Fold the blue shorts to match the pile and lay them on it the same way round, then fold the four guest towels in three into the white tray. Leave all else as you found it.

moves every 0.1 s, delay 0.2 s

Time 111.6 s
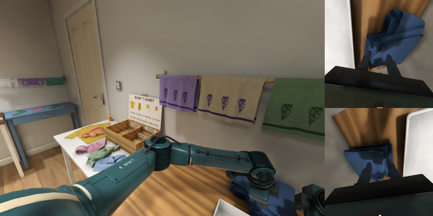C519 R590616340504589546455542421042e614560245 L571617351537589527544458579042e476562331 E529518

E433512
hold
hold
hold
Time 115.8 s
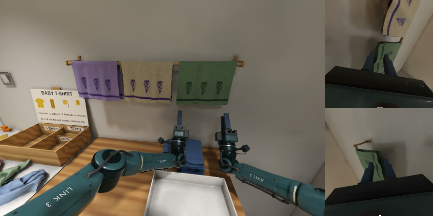C522 R569565385510429570510570570030e595577284 L518565392510429570490430430027e458571312 E508522

hold
hold
R501493504 L500494506
R502485507 L500489510
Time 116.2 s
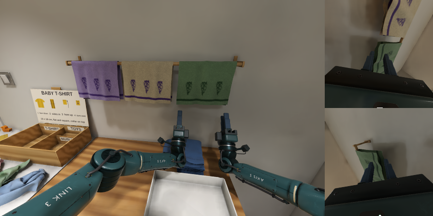C522 R569564385510429570510571570030e595577284 L517565392510429570490429430027e458571312 E508522

R502481509 L500486512
R502483509 L500487511
R501485509 L501488510
R501486508 L501488509
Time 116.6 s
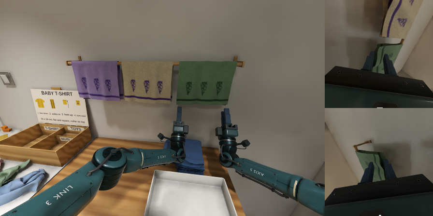C522 R570558388510429570510571570030e595574285 L517560397510429570490429430027e460569312 E508522

R501487507 L501489508
R501488507 L501490508
R501490508 L501491507
R501491507 L501492506
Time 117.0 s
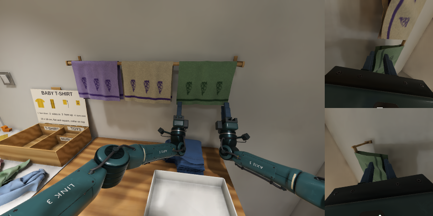C522 R570552392510429570510571570030e594572287 L518555400510429570490429430027e462567312 E508522

R501492507 L501492506
R501493506 L501493505
R500496504 L501496503
hold
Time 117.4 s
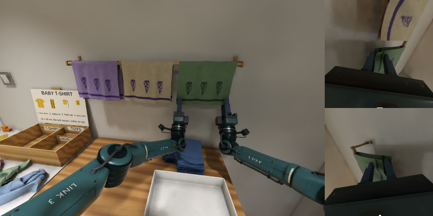C522 R571549395510429570510571570030e592570288 L518551403510429570490429430027e464566312 E508522

R500500500500500500497
hold
hold
hold
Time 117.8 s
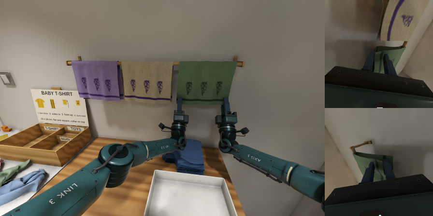C522 R571549395510429570510571570027e592570288 L518551403510429570490429430027e464566312 E508522

hold
hold
R501500500500500500503
hold
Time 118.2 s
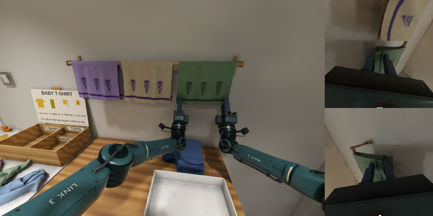C522 R571549395510429570510571570027e592570288 L518551403510429570490429430027e464566312 E508522

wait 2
R499500500500500500497
L500500499
L499502497
R500501500 L499502496
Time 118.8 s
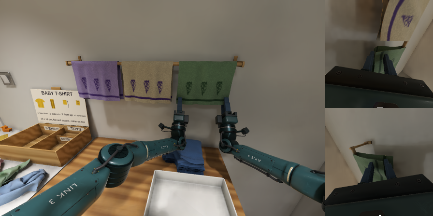C522 R571549395510429570510571570027e592570288 L518551403510429570490429430027e464566312 E508522

L499502497
hold
hold
R500500500500500500490 L500500500500500500473
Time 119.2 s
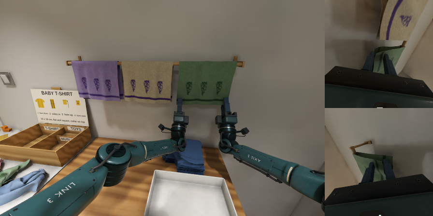C522 R571549395510429570510571570027e592570288 L518552402510429570490429430027e462566312 E508522

R500500500500500500490
R500500500500500500478
hold
hold
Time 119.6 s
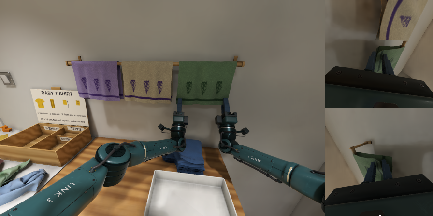C522 R571549395510429570510571570013e592570288 L518552402510429570490429430009e462566312 E508522

hold
hold
hold
hold
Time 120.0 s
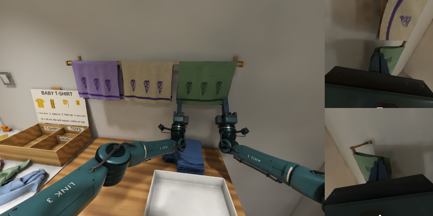C522 R571549395510429570510571570002e592570288 L518552402510429570490429430002e462566312 E508522

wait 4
R499499491497500500500e513495493 L499498491497500500500
R498498482494500501500 L498494482494500501500
R497496476492500501500 L496491476492500501500e463479512
R496494473490500502500 L495489473491500501500
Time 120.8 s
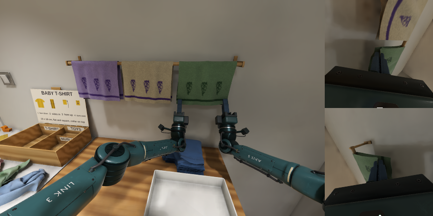C523 R571549392510432572510573568002e597569285 L518552399510432572490427432002e455563314 E508522

R496492469488500502500 L495488469489500502500
R495490466487500502500 L495484466488500502500
R495489465487500501500e526484476 L495484465487500502500
R495487467486500502500 L495483467485500502500
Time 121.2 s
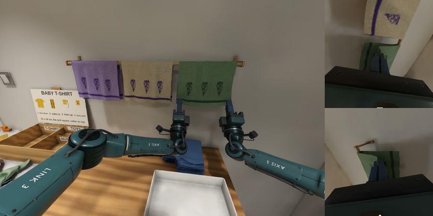C522 R569546380512444582508583556002e610567275 L516548388512444582492417444002e440555317 E508522

R495485469484500503500 L495482468484499502500
R495482470483500503500 L495480469483500502500
R496480470482500502500 L495479470482500503500
R496479471482500503500 L495478470482500503500e493472497
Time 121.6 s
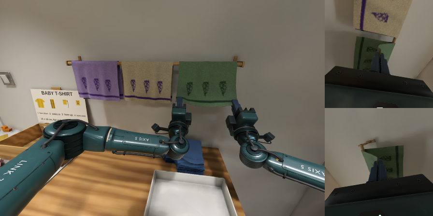C522 R567541366513463592505593537002e618559267 L514541374513463592495407463002e432548317 E508522

R496478471481500503500 L496479470482500503500
R496479472481500503500e506470490 L496480471482500503500e498484498
R496481473482500503500e503470492 L496481473482499503500e501481498
R496483473482500503500 L496483473482499503500e505477497
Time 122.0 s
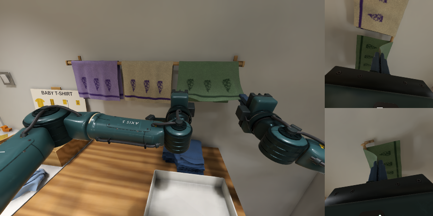C522 R565531354514488598502599512002e622547262 L512531361514489598498401489002e429538316 E508522

R496484473481500503500 L497483473483500502500e506477496
R496485474481500503500 L496485474482500502500e507481496
R495485475482500503500 L496485475482500503500e507479495
R495486475482500503500 L496486476482500503500e506473492
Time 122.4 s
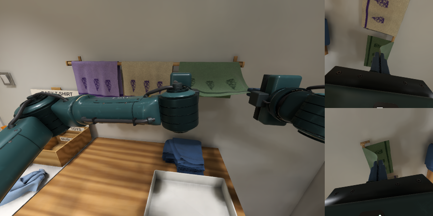C522 R564524342514514598498599486002e621537260 L511525350514514598502401514002e431530314 E508522

R495487475482500503500 L496486476482500502500e504470490
R495488476481500503500 L495488476482500502500e503471489
R495490477481500502500 L495491477482500503500e502473488
R495492478483499502500 L496492479483500503500e501475487
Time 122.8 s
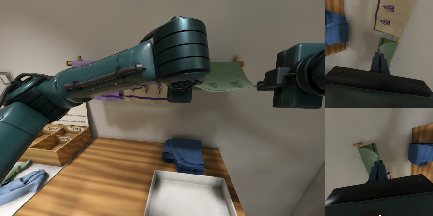C522 R562519332513539591494592461002e619528261 L509519339513540591505408539002e433519311 E508522

R496493479486499502500 L496492479486500502500e500477487
R496493480488500502500e493484499 L496493480488500502500e498479488
R496494482488500502500e494481496 L496495482488500502500e498480488
R495495483488500502500e494480493 L495496483488500502500e497482488
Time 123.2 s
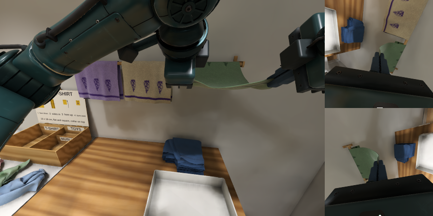C522 R560515323511559580492581441002e615521261 L507515330512559580508419558002e433508305 E508522

R496496483488500502500e494481492 L496496483488500502500e497484487
R496497483488501502500e493482492 L496497484488500502500e497485487
R496498485488500501500e494483493 L496498485488500501500e497486488
R497499490491500501500e496488495 L496499490491500501500e497490492
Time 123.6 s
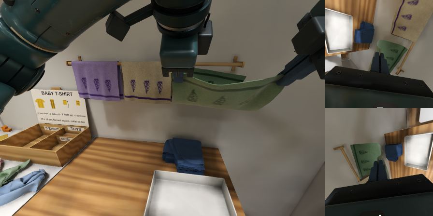C522 R558513315509572568490569428002e613513258 L505513323510572568511431571002e432501300 E508522

hold
hold
hold
hold
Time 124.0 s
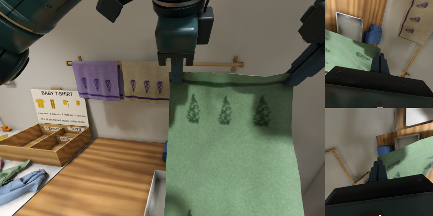C522 R557513312509579561489561422002e612510257 L504513319509579561511439578002e431499298 E508522

hold
hold
hold
hold
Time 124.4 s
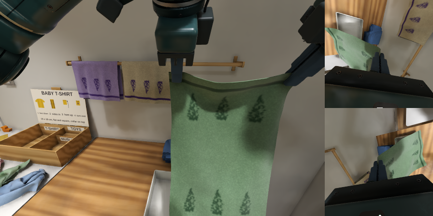C522 R557513312509579561489561422002e612510257 L504513319509579561511438578002e431499298 E508522

hold
hold
hold
hold
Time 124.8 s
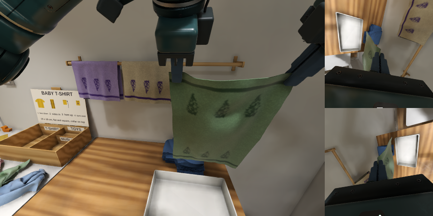C522 R557513312509579561489562422002e612510257 L504513319509579561511438578002e431499298 E508522

hold
hold
hold
hold
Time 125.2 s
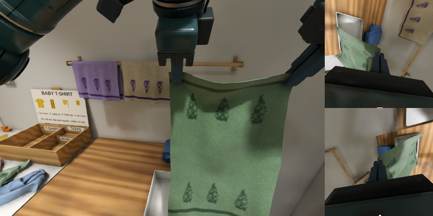C522 R557513312509579561489562422002e612510257 L504513319509579561511438578002e431499298 E508522

hold
hold
hold
hold
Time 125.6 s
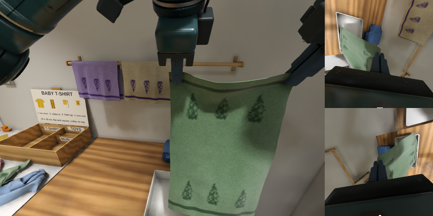C522 R557513312509579561489562422002e612510257 L504513319509579561511438578002e431499298 E508522

hold
hold
hold
hold
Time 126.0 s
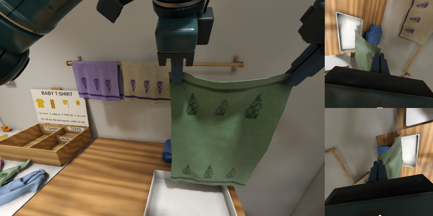C522 R557513312509579561489562422002e612510257 L504513319509579561511438578002e431499298 E508522

hold
hold
hold
hold
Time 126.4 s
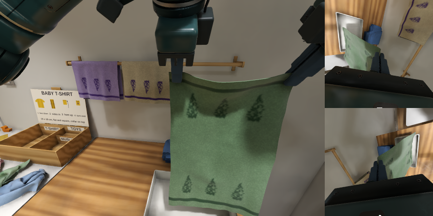C522 R557513312509579561489562422002e612510257 L504513319509579561511438578002e431499298 E508522

hold
hold
hold
hold
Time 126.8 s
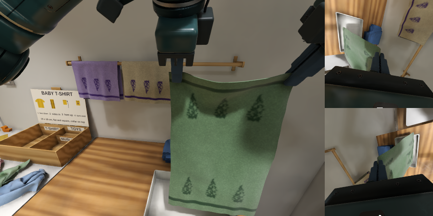C522 R557513312509579561489562422002e612510257 L504513319509579561511438578002e431499298 E508522

hold
hold
hold
hold
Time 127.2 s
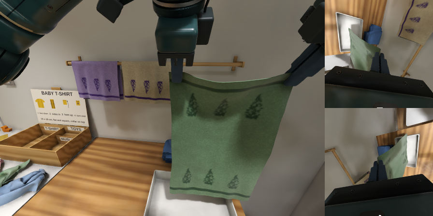C522 R557513312509579561489562422002e612510257 L504513319509579561511438578002e431499298 E508522

hold
hold
hold
hold
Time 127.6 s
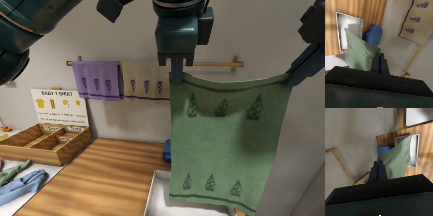C522 R557513312509579561489562422002e612510257 L504513319509579561511438578002e431499298 E508522

hold
hold
hold
hold
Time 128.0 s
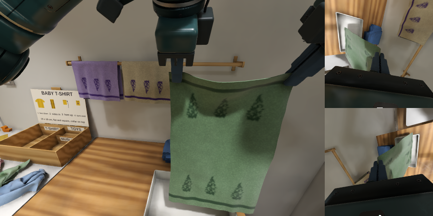C522 R557513312509579561489562422002e612510257 L504513319509579561511438578002e431499298 E508522

hold
hold
hold
hold
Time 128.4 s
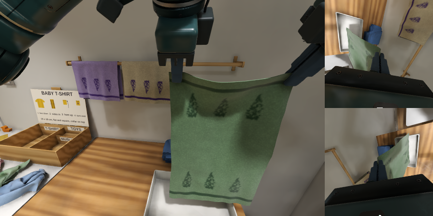C522 R557513312509579561489562422002e612510257 L504513319509579561511438578002e431499298 E508522

hold
hold
hold
hold
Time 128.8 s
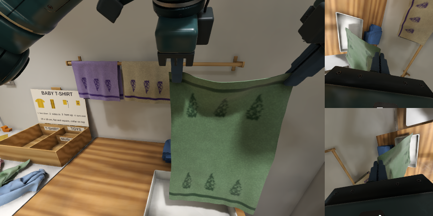C522 R557513312509579561489562422002e612510257 L504513319509579561511438578002e431499298 E508522

hold
hold
hold
hold
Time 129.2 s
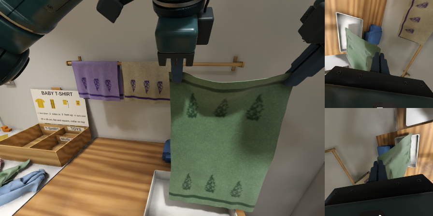C522 R557513312509579561489562422002e612510257 L504513319509579561511438578002e431499298 E508522

hold
hold
hold
hold
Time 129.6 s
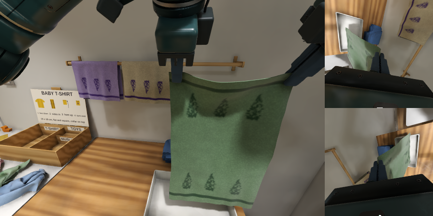C522 R557513312509579561489562422002e612510257 L504513319509579561511438578002e431499298 E508522

hold
hold
hold
hold
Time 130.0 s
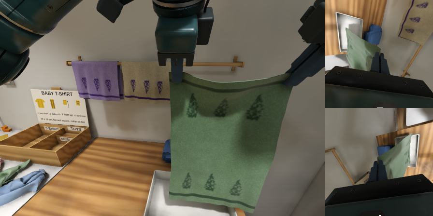C522 R557513312509579561489562422002e612510257 L504513319509579561511438578002e431499298 E508522

B500502500
B499507500
B498514500
R498499500 B497521500
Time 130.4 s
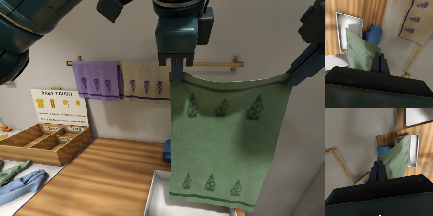C522 R557513312508579561489562422002e611510257 L504513319509579561511438578002e430499298 E508522

B497526499
B496531499
B496533499
B495535500
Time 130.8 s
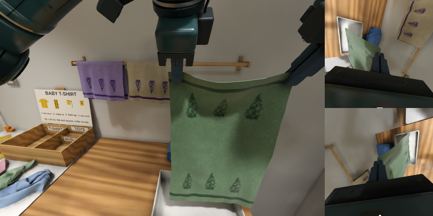C522 R557513312509579561489562422002e610510257 L504513319509579561511438578002e429499298 E508522

B495535500
B496534500
B497531499
B497527499
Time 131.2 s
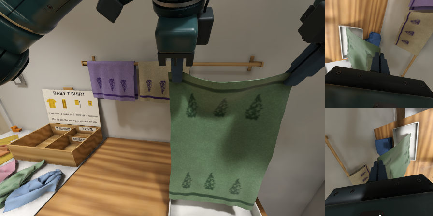C522 R557512312509579561489562422002e610510257 L504513319509579561511438578002e429499298 E508522

B497522499
B498515500
B499508500
R502501500 L502500500
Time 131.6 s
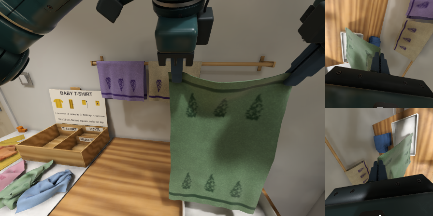C522 R557512312509579561489562422002e612510257 L504513319509579561511438578002e431499298 E508522

hold
hold
hold
hold
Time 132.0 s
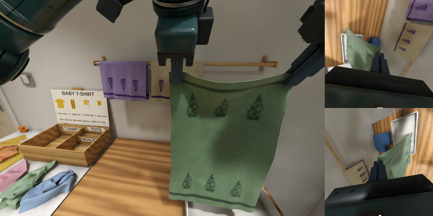C522 R557513312509579561489562422002e612510257 L504513319509579561511438578002e431499298 E508522

hold
hold
hold
hold
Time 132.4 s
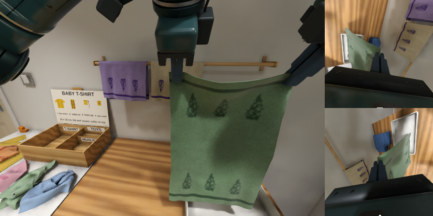C522 R557513312509579561489562422002e612510257 L504513319509579561511438578002e431499298 E508522

R482500506e489486501 L482501505e478496492
R464501511e478473502 L464501511e458493483
R454501513e472472509 L454501513e451495479
R457501512e472481515 L457502512e458502485
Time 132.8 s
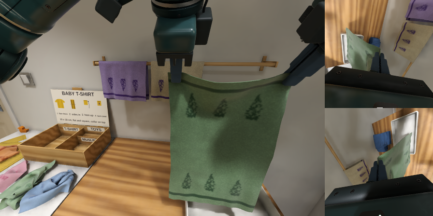C522 R552513313508579561489561422002e606504258 L499513321508579561512438578002e421498295 E508522

R463504512e473487518 L463504511e465510491
R466505511e474490516 L466504510e470513495
R467504510 L467504509500499500500
R469504508 L469504508
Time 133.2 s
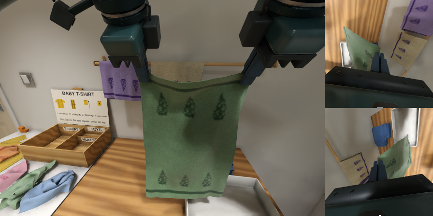C522 R535514318509579561489561422002e595498264 L482514326509579561511438578002e406501290 E508522

R472507507501499500500 L471507508
R473511507 L472511507
R473515506501500500500 L474515506501499500500
R474518506501500500500 L475518505
